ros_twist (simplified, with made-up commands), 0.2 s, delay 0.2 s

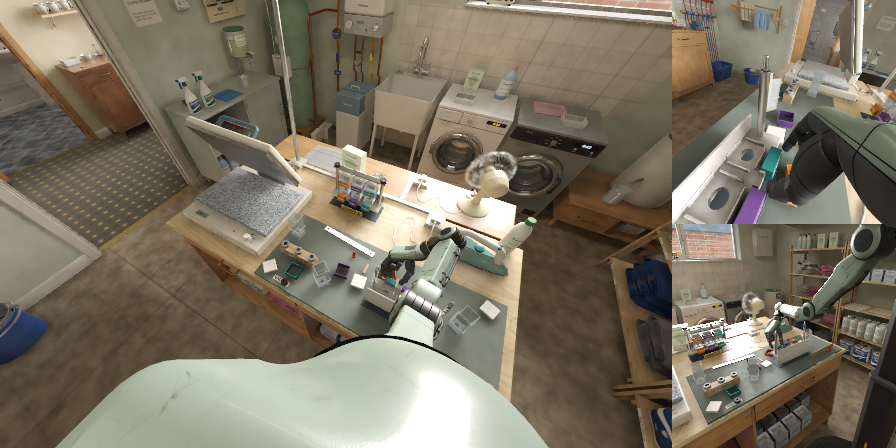R 568 74 104, -40 -1 -92, -3 100 0, 34, tips 20 20 149, 19 92 150, 8 53 82, -14 51 73. Base. Camera 95 40 944, 54 33 -78, 53 -85 0

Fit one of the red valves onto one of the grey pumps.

twist: {linear: {x: -0.002, y: -0.005, z: 0.006}, angular: {x: 0.00, y: 0.00, z: 0.00}}
gripper: {position: 0.032}
thumb: {thumb_x: 0.000, thumb_y: 0.000, thumb_z: 0.000}
index: {index_x: 0.000, index_y: 0.000, index_z: 0.000}
middle: {middle_x: 0.000, middle_y: -0.005, middle_z: 0.006}
ring: {ring_x: 0.000, ring_y: -0.006, ring_z: 0.013}
cmd_vel: {linear: {x: 0.000, y: 0.000}, angular: {z: 0.00}}
